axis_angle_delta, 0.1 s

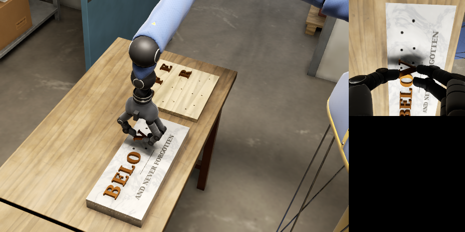R 763 -132 81, 1 0 -100, -93 36 -1, 32, tips 0 -28 159, 15 30 161, -15 24 159. Base. Camera 715 917 1182, -4 -73 -69, -100 -2 8

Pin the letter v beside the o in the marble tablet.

position: 0.0 0.1 -1.0; rotation: -0.74 0.24 0.63 0.1; gripper: 1.8; thumb: 0.0 0.2 -0.1; index: 0.0 -0.5 -0.2; middle: 0.0 0.2 0.1
